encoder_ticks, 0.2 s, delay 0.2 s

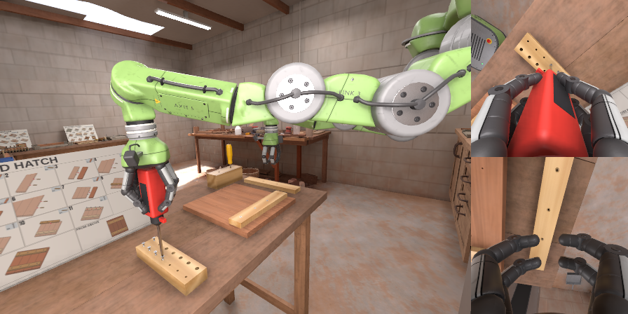R joints 5 15 74 15 132 131 -143, 599 -244 108, 0 0 -100, 0 -100 0, 24, tips 18 -20 130, 18 20 131, -18 20 131, -18 -20 131. L joints 19 58 28 17 132 133 -36, 663 392 170, -2 -2 -100, 85 52 -3, 18, tips 21 16 144, 18 -18 145, -18 -17 145, -18 18 145. Torso joints 682. Base. Camera 288 699 364, 46 -86 -21, -89 -46 -6
2107,2221,2892,2219,3553,3542,418,24,18,-20,130,18,20,131,-18,20,131,-18,-20,131,2262,2713,2372,2239,3548,3562,1635,18,21,16,144,18,-18,145,-18,-17,145,-18,18,145,682,0,0,2048

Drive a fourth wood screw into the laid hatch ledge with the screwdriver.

2107,2218,2897,2220,3552,3543,416,24,18,-20,131,18,20,131,-18,20,131,-18,-20,131,2252,2728,2456,2183,3493,3640,1590,3,18,-14,127,17,26,117,-19,26,116,-19,-24,118,682,0,0,2048
